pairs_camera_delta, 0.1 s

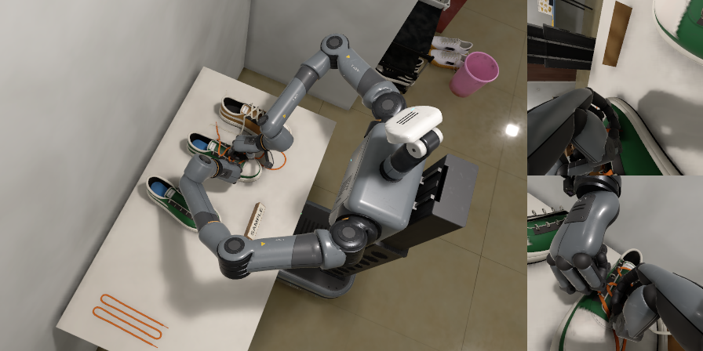R -91 -63 1496, -23 43 87, -93 -37 -6, 0, tips 17 40 107, 24 50 108, 6 45 64, -14 42 56. L -125 -27 1477, -4 -33 94, -87 -46 -20, 0, tips 17 -39 108, 24 -51 109, 6 -44 69, -13 -41 61. Base. Camera 1452, 11 -34 -93

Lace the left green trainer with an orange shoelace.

R: position x=+2 y=-2 z=-5 rotation rx=-0.3 ry=+0.0 rz=+0.2 thumb thumb_x=+1 thumb_y=+4 thumb_z=-2 index index_x=+0 index_y=-4 index_z=-2 middle middle_x=+0 middle_y=+0 middle_z=+0 ring ring_x=+0 ring_y=+0 ring_z=+1 | L: position x=+0 y=+0 z=+0 thumb thumb_x=+0 thumb_y=-2 thumb_z=-1 index index_x=+0 index_y=+2 index_z=-1 middle middle_x=+0 middle_y=+0 middle_z=+1 ring ring_x=+0 ring_y=+0 ring_z=+0 | base forward=+0 left=+0 turn_left=+0.0
